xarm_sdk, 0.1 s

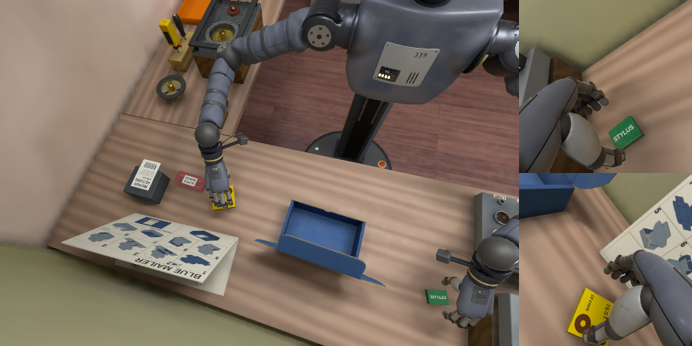R 500 -413 97, 0 0 -100, 91 42 0, 86, tips 15 -4 125, 21 97 126, 4 97 125, -13 98 122, -28 97 106. L 611 293 75, 0 0 -100, -99 -17 0, 66, tips 15 -6 124, 21 -87 125, 4 -87 125, -12 -88 122, -28 -90 109. Base. Camera 716 -125 929, -33 -23 -91, -33 94 -11
right.set_servo_cartesian([500.4, -413.1, 97.1, 179.8, 0.0, 114.5])
right.set_gripper_position(759)
right.move_thumb(14.7, -3.7, 124.6)
right.move_index(21.2, 96.9, 125.7)
right.move_middle(4.2, 97.1, 125.4)
right.move_ring(-12.6, 97.8, 122.0)
right.move_little(-27.7, 97.4, 106.0)
left.set_servo_cartesian([611.0, 293.0, 75.5, 179.9, -0.2, -80.1])
left.set_gripper_position(587)
left.move_thumb(14.7, -6.1, 124.0)
left.move_index(20.9, -87.4, 124.9)
left.move_middle(3.9, -87.4, 125.0)
left.move_ring(-12.5, -88.0, 121.7)
left.move_little(-27.9, -90.1, 108.9)
base.move(0.0, 0.0, 0.0)

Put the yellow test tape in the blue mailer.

right.set_servo_cartesian([503.1, -423.0, 92.1, 179.8, 0.0, 114.9])
right.set_gripper_position(816)
right.move_thumb(14.7, -7.5, 124.6)
right.move_index(21.1, 100.1, 125.7)
right.move_middle(4.2, 101.3, 125.4)
right.move_ring(-12.5, 100.7, 122.0)
right.move_little(-27.7, 100.8, 104.2)
left.set_servo_cartesian([610.9, 293.1, 75.5, 179.9, -0.2, -80.1])
left.set_gripper_position(590)
left.move_thumb(14.7, -5.9, 124.0)
left.move_index(20.9, -87.6, 124.9)
left.move_middle(4.0, -86.8, 125.0)
left.move_ring(-12.4, -87.4, 121.7)
left.move_little(-27.7, -90.2, 109.2)
base.move(-0.1, 0.0, 0.0)
